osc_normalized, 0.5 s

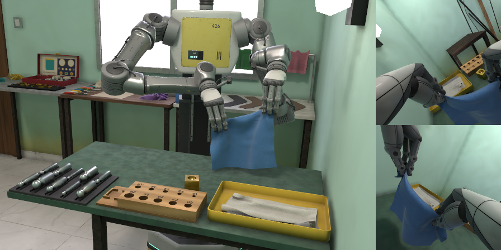R 563 37 946, 25 24 -94, 97 -6 25, 0, tips 17 44 136, 25 56 136, 6 55 136, -11 51 132. L 611 177 1021, 28 -9 -96, -92 27 -29, 0, tips 17 -41 135, 26 -53 135, 7 -53 136, -11 -51 132. Base. Camera 1780 -116 1303, -96 3 -28, 2 100 2

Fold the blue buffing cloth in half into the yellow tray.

[-0.128, -0.078, 0.034, -0.301, 0.089, 0.089, 1.00, 0.000, 0.000, 0.000, 0.000, 0.000, 0.000, 0.000, 0.000, 0.000, 0.000, 0.000, 0.000, -0.117, 0.014, -0.132, 0.039, 0.096, -0.030, 0.99, 0.000, 0.000, 0.000, 0.000, 0.000, 0.000, 0.000, 0.000, 0.000, 0.000, 0.000, 0.000, 0.000, 0.000, 0.000]
